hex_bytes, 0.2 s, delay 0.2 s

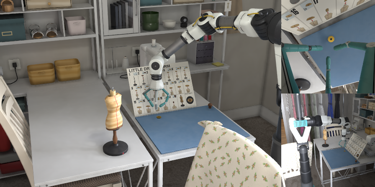R 83 874 1794, 1 100 -1, 83 -1 -56, 38, tips 0 -25 167, 22 13 168, -22 13 168. Base. Camera 1698, -1 39 92, 100 1 0

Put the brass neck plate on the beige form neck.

80E80D83F800800800C7F800800800800800800800800800800800800
